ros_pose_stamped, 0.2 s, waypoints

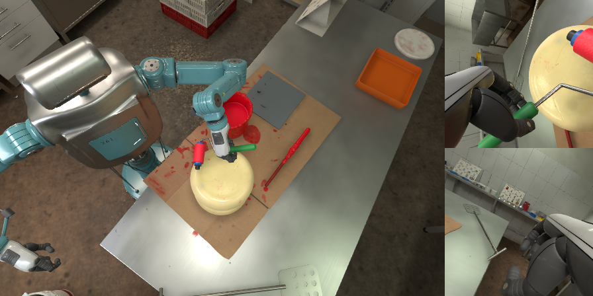R 422 -332 309, 24 36 -90, 91 23 34, 17, tips 17 24 107, 17 70 108, 6 44 74. L 456 312 350, 18 48 -86, -80 58 15, 16, tips 16 -29 124, 21 -59 125, 4 -60 125. Base. Camera 670 84 1160, -28 24 -93, 58 82 4
right_pose: {position: {x: 0.4220, y: -0.3317, z: 0.3089}, orientation: {x: -0.577, y: -0.786, z: -0.223, w: 0.009}}
right_gripper: {position: 0.0173}
right_thumb: {thumb_x: 0.0169, thumb_y: 0.0245, thumb_z: 0.1066}
right_index: {index_x: 0.0168, index_y: 0.0699, index_z: 0.1080}
right_middle: {middle_x: 0.0060, middle_y: 0.0435, middle_z: 0.0742}
left_pose: {position: {x: 0.4558, y: 0.3116, z: 0.3501}, orientation: {x: -0.425, y: 0.866, z: 0.179, w: 0.194}}
left_gripper: {position: 0.0156}
left_thumb: {thumb_x: 0.0160, thumb_y: -0.0289, thumb_z: 0.1241}
left_index: {index_x: 0.0215, index_y: -0.0595, index_z: 0.1251}
left_middle: {middle_x: 0.0044, middle_y: -0.0596, middle_z: 0.1249}
base: {forward: 0.0000, left: 0.0000, turn_left: 0.000}

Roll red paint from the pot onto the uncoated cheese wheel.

right_gripper: {position: 0.0177}
right_thumb: {thumb_x: 0.0166, thumb_y: 0.0241, thumb_z: 0.1068}
right_index: {index_x: 0.0170, index_y: 0.0691, index_z: 0.1082}
right_middle: {middle_x: 0.0060, middle_y: 0.0437, middle_z: 0.0741}
left_pose: {position: {x: 0.4558, y: 0.3115, z: 0.3506}, orientation: {x: -0.424, y: 0.866, z: 0.179, w: 0.193}}
left_gripper: {position: 0.0011}
left_thumb: {thumb_x: 0.0185, thumb_y: -0.0507, thumb_z: 0.1171}
left_index: {index_x: 0.0204, index_y: -0.0460, index_z: 0.1199}
left_middle: {middle_x: 0.0040, middle_y: -0.0536, middle_z: 0.1229}
base: {forward: 0.0000, left: 0.0002, turn_left: 0.000}
